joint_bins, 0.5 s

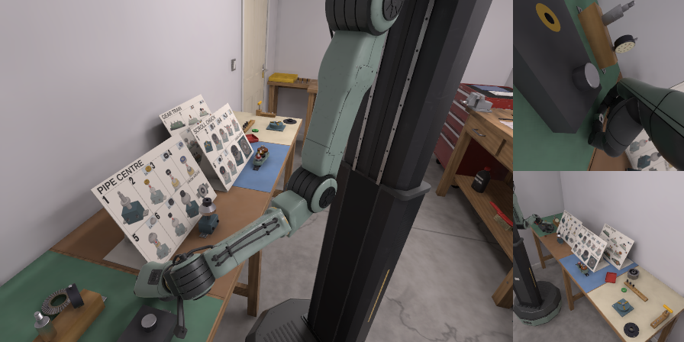R joints -10 4 79 -48 -77 46, 523 -83 3, -27 -41 -87, 80 -60 3, 6, tips 23 37 128, 24 72 130, 8 52 85, -13 48 75. Torso joints 838. Base. Camera 549 441 654, -43 -76 -49, -88 47 3

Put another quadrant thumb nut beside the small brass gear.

128 127 134 129 125 124 5 128 126 129 127 130 129 128 128 124 128 129 125 128 128 128 128
